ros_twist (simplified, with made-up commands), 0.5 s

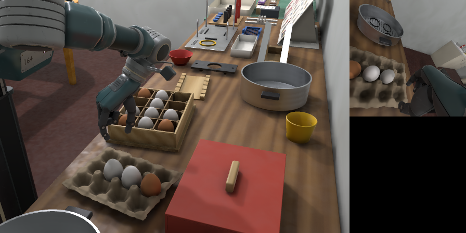R 393 -93 101, -4 0 -100, -60 -80 3, 25, tips 15 19 125, 15 75 125, 7 44 73, -10 40 64, -22 39 58. Base. Camera 751 -740 566, -27 82 -50, 95 31 0

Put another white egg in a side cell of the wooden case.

twist: {linear: {x: 0.034, y: -0.120, z: -0.025}, angular: {x: 0.02, y: -0.07, z: 0.06}}
gripper: {position: 0.025}
thumb: {thumb_x: 0.000, thumb_y: 0.000, thumb_z: 0.000}
index: {index_x: 0.000, index_y: 0.000, index_z: 0.000}
middle: {middle_x: 0.000, middle_y: 0.000, middle_z: 0.000}
ring: {ring_x: 0.000, ring_y: 0.000, ring_z: 0.003}
little: {little_x: 0.000, little_y: 0.000, little_z: 0.002}
cmd_vel: {linear: {x: 0.000, y: 0.000}, angular: {z: 0.000}}
